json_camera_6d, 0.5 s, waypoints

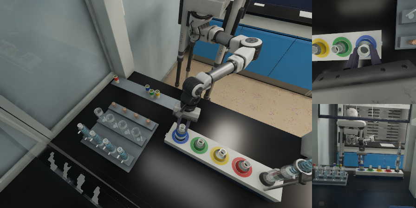R 126 111 747, -9 80 60, -93 -28 24, 29. Base. Camera 862, -4 -57 -82
{"arm": {"position": [0.126, 0.111, 0.747], "rotation": [-0.362, 0.532, -0.766, -0.928, -0.282, 0.243], "gripper": 0.029}, "base": [0.000, 0.000, 0.000]}

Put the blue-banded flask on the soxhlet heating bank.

{"arm": {"position": [0.127, 0.129, 0.774], "rotation": [-0.362, 0.532, -0.766, -0.928, -0.282, 0.243], "gripper": 0.024}, "base": [0.000, 0.000, 0.000]}
